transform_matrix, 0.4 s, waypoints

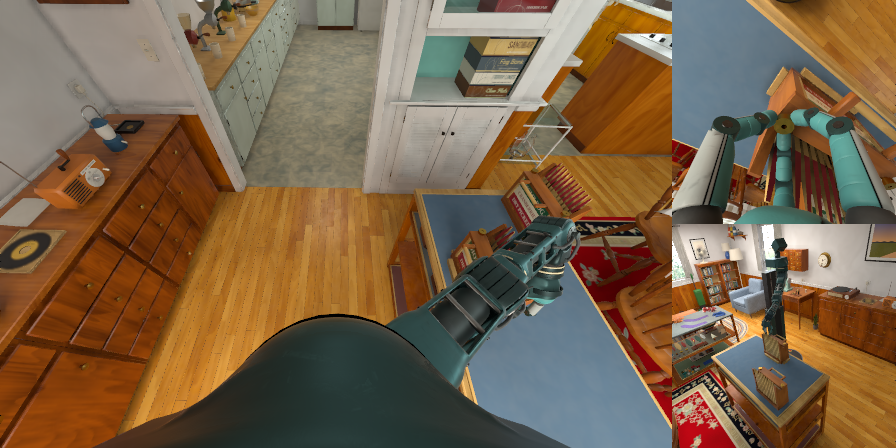R 334 -493 1064, 0 -6 -100, 100 8 0, 19, tips 0 -18 152, 16 9 152, -15 9 152. Base. Camera 104 0 1726, 59 1 -81, 1 -100 0
matrix: -0.078 0.997 0.002 0.334 0.995 0.078 -0.058 -0.493 -0.058 -0.002 -0.998 1.064; gripper: 0.019; thumb: 0.000 -0.018 0.152; index: 0.016 0.009 0.152; middle: -0.015 0.009 0.152
base: 0.000 0.000 0.000

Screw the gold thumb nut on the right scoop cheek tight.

matrix: -0.635 0.772 0.000 0.335 0.771 0.634 -0.065 -0.493 -0.050 -0.042 -0.998 1.064; gripper: 0.025; thumb: 0.000 -0.020 0.152; index: 0.019 0.011 0.152; middle: -0.018 0.010 0.152
